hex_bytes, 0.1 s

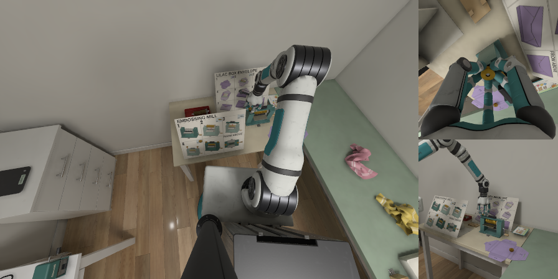R 288 773 619, 0 100 0, 98 0 21, 23, tips 0 -20 147, 19 -6 147, 11 15 147, -12 16 147, -19 -6 147. Base. Camera 921, 0 90 44, 100 0 0

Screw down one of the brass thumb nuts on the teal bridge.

7FE8057FD7F57FEA2AF678008187E57DC80F7E47E77E17E18217E37D98238137D6800800800
